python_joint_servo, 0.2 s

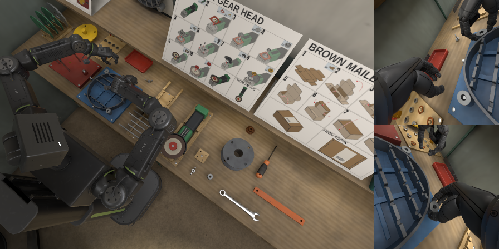R joints 96 0 -102 89 62 -62 70, 495 163 44, -1 -1 -100, 87 50 -1, 21, tips 12 21 105, 20 56 105, 5 54 105, -8 36 47, -18 35 42. L joints 107 72 -112 96 108 -44 -20, 547 333 70, 4 -4 -100, -80 60 -6, 19, tips 13 -25 104, 20 -57 105, 5 -57 104, -8 -34 55, -18 -33 50. Torso joints 612. Base. Camera 197 -407 1013, 29 18 -94, 57 -82 2
right.servo_j([1.681, -0.002, -1.780, 1.549, 1.082, -1.074, 1.220])
right.gripper.move(0.021)
right.move_thumb(0.012, 0.021, 0.105)
right.move_index(0.020, 0.056, 0.105)
right.move_middle(0.005, 0.054, 0.105)
right.move_ring(-0.008, 0.036, 0.047)
right.move_little(-0.018, 0.035, 0.042)
left.servo_j([1.862, 1.253, -1.962, 1.678, 1.878, -0.772, -0.350])
left.gripper.move(0.019)
left.move_thumb(0.013, -0.025, 0.104)
left.move_index(0.020, -0.057, 0.105)
left.move_middle(0.005, -0.057, 0.104)
left.move_ring(-0.008, -0.034, 0.055)
left.move_little(-0.018, -0.033, 0.050)
torso.move(0.612)
base.move(0.000, 0.000, 0.000)

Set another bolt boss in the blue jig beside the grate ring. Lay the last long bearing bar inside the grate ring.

right.gripper.move(0.028)
right.move_thumb(0.012, 0.016, 0.105)
right.move_index(0.020, 0.061, 0.105)
right.move_middle(0.004, 0.060, 0.105)
right.move_ring(-0.008, 0.036, 0.048)
right.move_little(-0.018, 0.035, 0.044)
left.servo_j([1.804, 1.085, -1.956, 1.497, 1.826, -0.639, -0.204])
left.gripper.move(0.011)
left.move_thumb(0.014, -0.032, 0.102)
left.move_index(0.019, -0.052, 0.104)
left.move_middle(0.005, -0.052, 0.104)
left.move_ring(-0.008, -0.034, 0.054)
left.move_little(-0.017, -0.033, 0.049)
